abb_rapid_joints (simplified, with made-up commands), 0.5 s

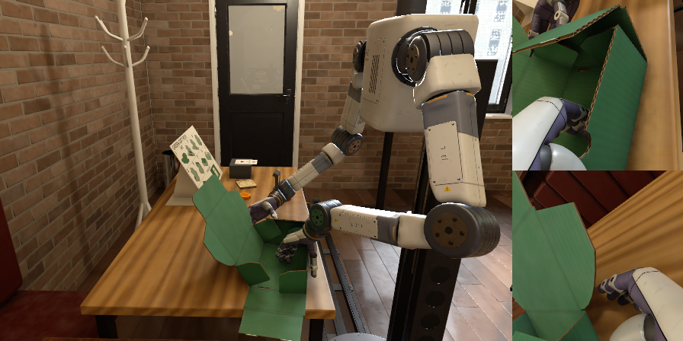R joints 0 25 -30 66 136 -40 -35, 430 -96 864, -6 98 -19, 99 3 -16, 96, tips 17 -9 123, 21 106 124, 4 106 125, -13 107 122, -27 101 104. L joints -4 33 -51 106 13 -45 -1, 304 85 820, 2 11 -99, -59 81 8, 91, tips 15 8 123, 21 -106 124, 5 -91 125, -12 -106 122, -29 -104 102. Torso joints 907. Base. Camera 416 941 1413, 2 -94 -33, -100 -2 0
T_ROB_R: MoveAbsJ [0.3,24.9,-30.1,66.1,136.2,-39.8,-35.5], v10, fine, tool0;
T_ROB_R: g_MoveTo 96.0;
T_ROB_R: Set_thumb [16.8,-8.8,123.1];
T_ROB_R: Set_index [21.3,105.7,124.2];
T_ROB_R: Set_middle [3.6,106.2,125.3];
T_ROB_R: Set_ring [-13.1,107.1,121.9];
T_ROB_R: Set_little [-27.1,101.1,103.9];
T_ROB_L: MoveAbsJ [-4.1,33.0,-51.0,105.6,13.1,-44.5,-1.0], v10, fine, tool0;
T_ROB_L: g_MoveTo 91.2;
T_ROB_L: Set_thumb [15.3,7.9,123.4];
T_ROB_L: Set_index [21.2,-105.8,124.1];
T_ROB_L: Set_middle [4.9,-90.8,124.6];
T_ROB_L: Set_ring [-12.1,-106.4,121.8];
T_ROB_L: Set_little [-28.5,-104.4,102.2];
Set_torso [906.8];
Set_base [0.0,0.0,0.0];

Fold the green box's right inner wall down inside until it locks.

T_ROB_R: MoveAbsJ [0.5,24.7,-30.3,66.1,136.0,-39.4,-35.2], v10, fine, tool0;
T_ROB_R: g_MoveTo 95.6;
T_ROB_R: Set_thumb [15.3,-7.9,122.8];
T_ROB_R: Set_index [21.3,105.9,124.5];
T_ROB_R: Set_middle [3.7,106.4,125.3];
T_ROB_R: Set_ring [-13.0,107.1,121.9];
T_ROB_R: Set_little [-27.8,104.3,101.8];
T_ROB_L: MoveAbsJ [-2.9,32.2,-51.9,103.1,14.2,-47.6,-1.6], v30, fine, tool0;
T_ROB_L: g_MoveTo 92.9;
T_ROB_L: Set_thumb [15.7,7.2,124.0];
T_ROB_L: Set_index [21.5,-106.4,123.9];
T_ROB_L: Set_middle [4.3,-95.6,129.2];
T_ROB_L: Set_ring [-12.0,-106.6,121.7];
T_ROB_L: Set_little [-28.4,-104.6,102.4];
Set_torso [905.7];
Set_base [0.0,-0.2,0.0];
